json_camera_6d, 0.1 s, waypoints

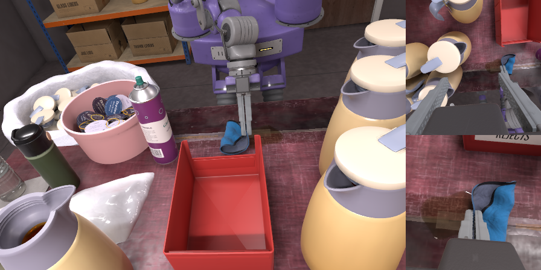R 110 -12 735, 10 97 22, -98 6 18, 2. L 180 -206 383, 16 73 66, -98 6 17, 80. Camera 518, -16 -73 -66
{"right": {"position": [0.110, -0.012, 0.735], "rotation": [-0.157, 0.230, -0.960, -0.982, 0.065, 0.176], "gripper": 0.002}, "left": {"position": [0.180, -0.206, 0.383], "rotation": [-0.084, 0.682, -0.727, -0.983, 0.063, 0.173], "gripper": 0.080}}

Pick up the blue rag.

{"right": {"position": [0.121, -0.013, 0.733], "rotation": [-0.150, 0.239, -0.959, -0.983, 0.066, 0.170], "gripper": 0.000}, "left": {"position": [0.180, -0.206, 0.383], "rotation": [-0.084, 0.682, -0.727, -0.983, 0.063, 0.173], "gripper": 0.080}}
